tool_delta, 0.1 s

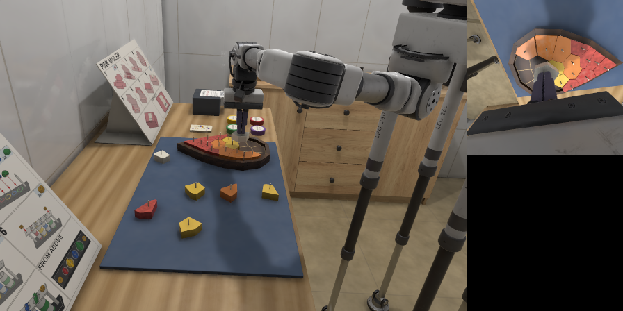R 44 425 967, 0 100 0, -100 0 -6, 2. Base. Camera 531, 2 47 88, 100 -5 0

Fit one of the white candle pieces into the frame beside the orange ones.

R507483511501500485498
